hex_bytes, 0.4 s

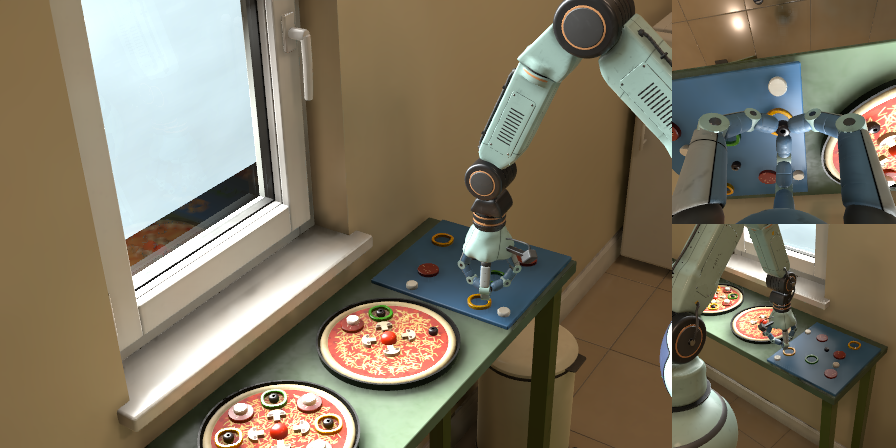R 235 1045 1535, 0 100 1, -96 0 -28, 13, tips 0 -16 132, 12 7 132, -12 7 132. Base. Camera 1097, -3 50 87, 100 5 0

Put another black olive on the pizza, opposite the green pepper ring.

A48C7C801800800800FFF800800800800800800800800800800800800
